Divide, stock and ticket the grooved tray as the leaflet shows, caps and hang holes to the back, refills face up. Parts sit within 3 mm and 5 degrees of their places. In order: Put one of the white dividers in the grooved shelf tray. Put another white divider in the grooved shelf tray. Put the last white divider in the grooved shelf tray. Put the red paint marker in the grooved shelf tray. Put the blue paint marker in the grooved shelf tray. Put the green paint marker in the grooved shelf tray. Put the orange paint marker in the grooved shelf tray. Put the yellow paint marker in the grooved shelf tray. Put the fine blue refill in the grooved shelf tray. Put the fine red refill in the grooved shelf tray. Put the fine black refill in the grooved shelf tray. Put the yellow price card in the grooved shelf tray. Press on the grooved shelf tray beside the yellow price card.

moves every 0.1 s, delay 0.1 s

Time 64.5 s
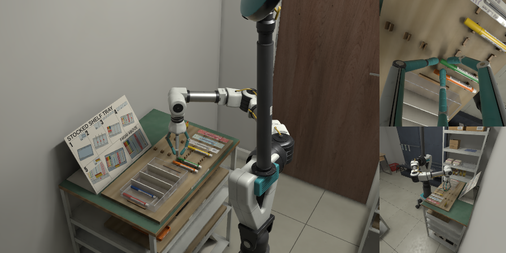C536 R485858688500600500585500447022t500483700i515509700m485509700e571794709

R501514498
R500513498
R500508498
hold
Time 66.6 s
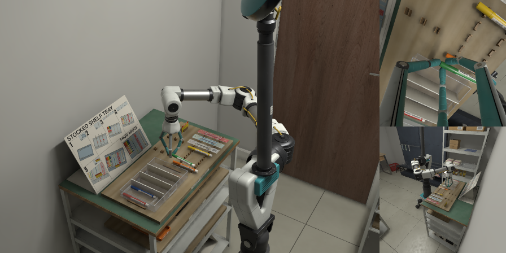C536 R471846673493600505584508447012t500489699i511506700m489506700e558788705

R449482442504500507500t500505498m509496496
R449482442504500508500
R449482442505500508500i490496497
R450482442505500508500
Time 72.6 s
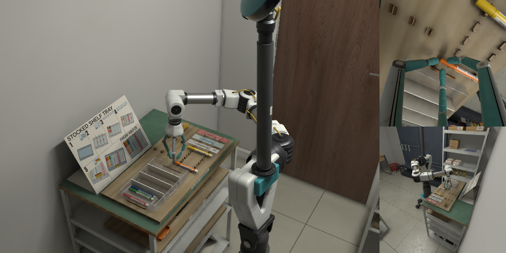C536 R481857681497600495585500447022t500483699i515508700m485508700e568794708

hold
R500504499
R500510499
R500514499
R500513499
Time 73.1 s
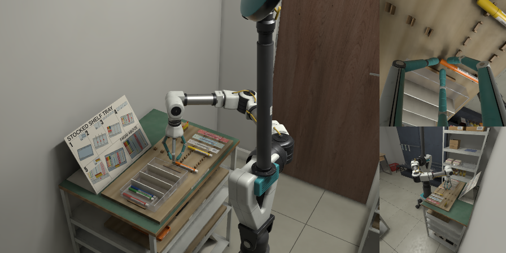C536 R481860681497600495585500447022t500483699i515508700m485508700e568796708

R500508498
hold
hold
hold
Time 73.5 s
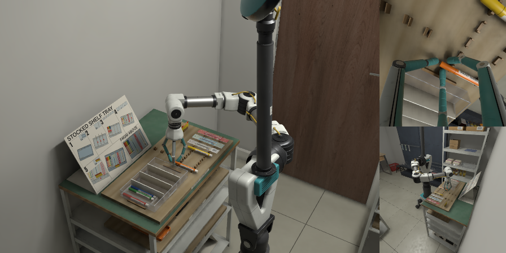C536 R481862681497600496585500447022t500483699i515508700m485508700e568797708

Rt500502500i496498499m503498499
Rt500504500i494497499m505497499
Rm505498500
Rt500504500i499500500m500501500
Rt500504500i500501500
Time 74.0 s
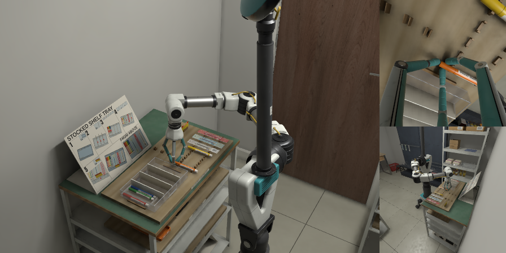C536 R481862681497600495585500447014t500487699i512506700m487507700e568797708

Rt500501500i498499499m502499499
Rt500502498i492495497m509495497
Rt500504498i489493496m511494497
R500498499t500506498i491496497
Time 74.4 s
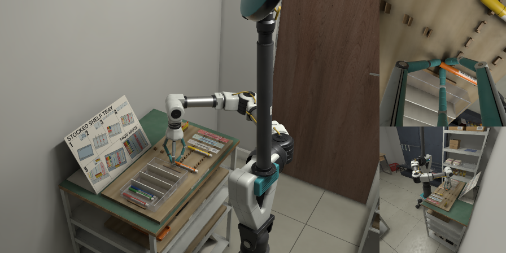C536 R481862681497600495585500447011t500489699i511505699m488506699e568797708

R500491499m509497497
R499483498
R496471494501500500500m509496497
R491464488t500504499i491496497
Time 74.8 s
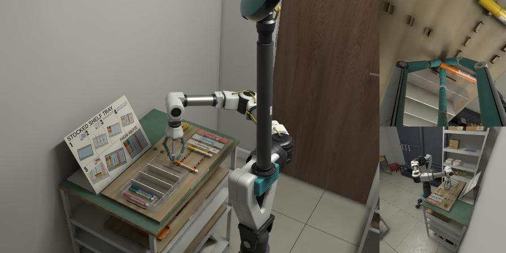C536 R481858680497600496585500447011t500490698i511505699m489506699e568795708

R479461476503500502500e477479494
R468466463504500503500
R457474452505500504500
R451483446505500505500
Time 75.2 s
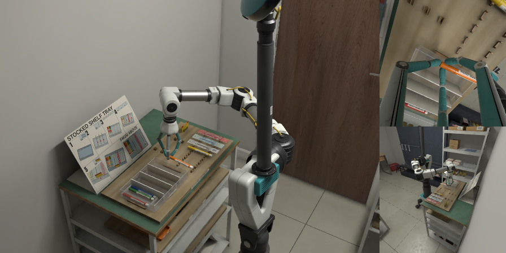C536 R469845668493600500584506447011t500489699i511505699m489506699e556788704

R449489444505501506500
R449490443505500506500
R449491443505500506500
R449490443505500506500
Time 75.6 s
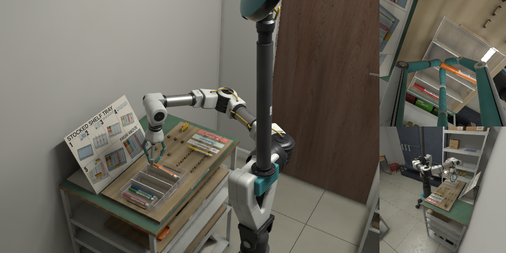C536 R450842649487599506584514447011t500489699i511505699m489506699e536784693

R450491444505500506500
R452492446505500506500
R459495454505500505500
R468499464504501504500
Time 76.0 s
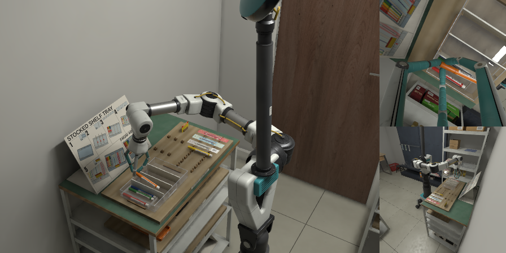C536 R435840634482598511583521448011t500489699i511505699m489506699e519780678

R481503478502500503500
R491506489
hold
R500502499500500501500
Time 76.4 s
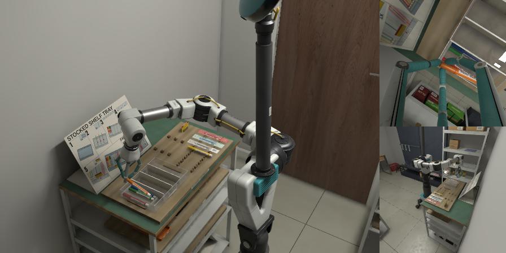C536 R430842628480597513582524448011t500489699i511505699m489506699e515780673

hold
hold
R500507499500501500500
R500514500
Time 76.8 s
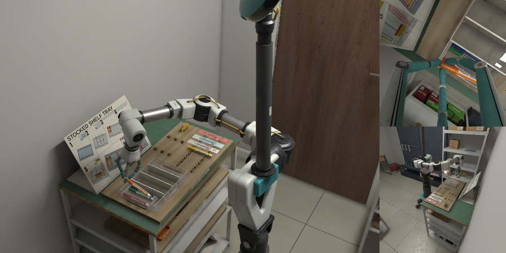C536 R430842629479597513582525448011t500489699i511505699m489506699e515781673

R500520500499501499500
R500520500
R500518499
R500516499
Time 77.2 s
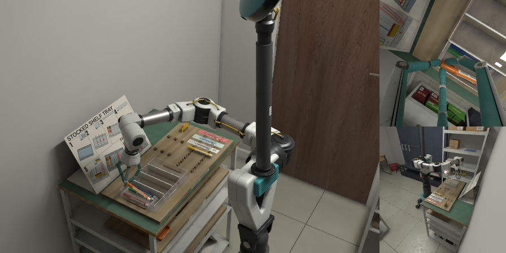C536 R430849629480597513581523447011t500489699i511505699m489506699e515785674

R500513499
R500510499
R501506499
hold
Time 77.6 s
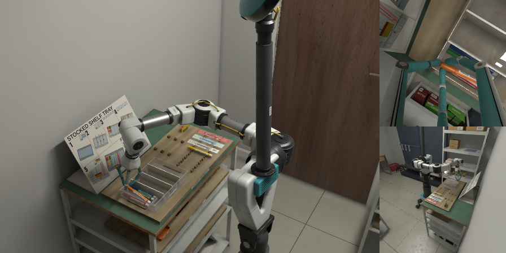C536 R430853629480597512581523447011t500489699i511505699m489506699e515787674

hold
hold
R500499498t500502499i493498497m507496497
Rt500501500i498499499m502499499
Rt500499500i501500500m500501500
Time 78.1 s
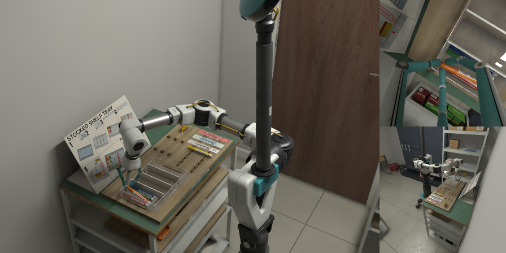C536 R430854629480597512581523447012t500489699i511506699m488506699e515787674

Rt500499500i501501500m499501500
Rt500498500i501501500m499501500
Rt500497500i502501500m498501500
Ri502501500m498501500
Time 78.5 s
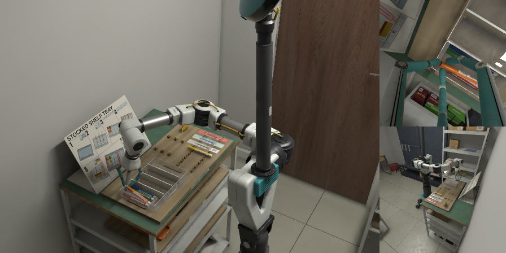C536 R430854629480597512581523447016t500487699i513507699m486507699e515787674

Rt500498500i502501500
Rt500498500i501501500
Ri501501500m500501500
Rt500498501
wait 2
R501493499
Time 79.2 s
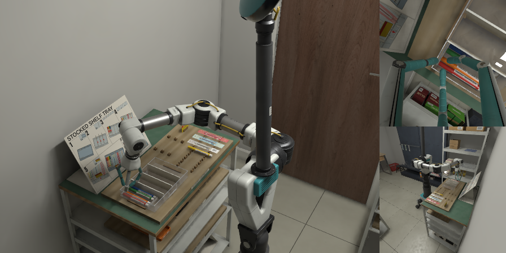C536 R430854629480597512581523447022t500482700i515508699m485509700e515787674

R502486501
R509480509500500499500
R517480519499500498500
R530487535498500497500
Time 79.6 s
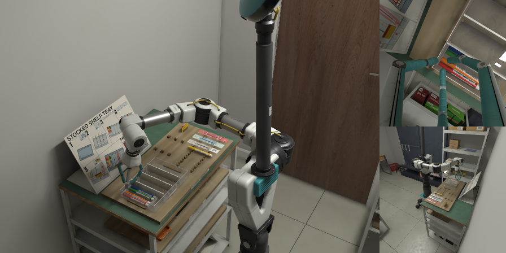C536 R434848633481598512582522447022t500482700i515508699m485509700e517785677

R541495548498500497500
R548502555498500496500
R550504557497500496500
R550504557497500495500
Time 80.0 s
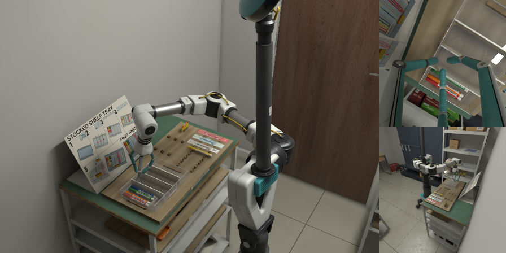C536 R448848650485598509582518446022t500482700i515508699m485509700e533786692

R550504557497500495500
R550504557498500495500
R550504557498500495500
R550504557498500495500
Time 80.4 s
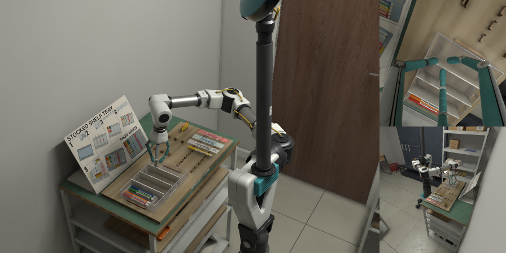C536 R465850670490599506583512446022t500482700i515508699m485509700e553789703

R550504557498500495500e557503519
R550504558498500495500e555502515
R550504557497500495500e555502512
R549504557497499495500
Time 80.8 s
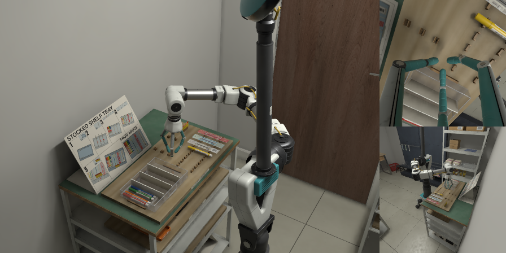C536 R485852693495600502584505446022t500482700i515508699m485509700e573789709

R547505554498499496500
R539506544499500496500
R529508532499500497500
R516508518
